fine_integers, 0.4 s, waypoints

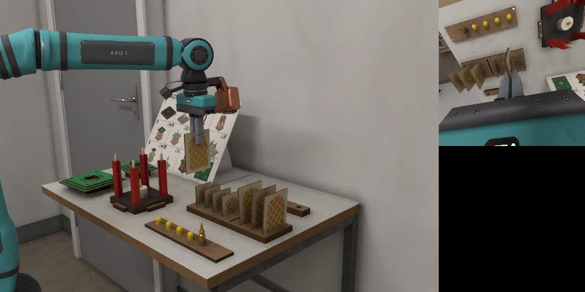R 559 -72 218, 0 0 -100, -22 97 0, 3. Camera 22 -1142 502, 48 84 -25, 87 -50 -2
55935,-7175,21767,-3523,31202,-68,306

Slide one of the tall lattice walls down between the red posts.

46742,6474,24500,-3530,31225,56,44
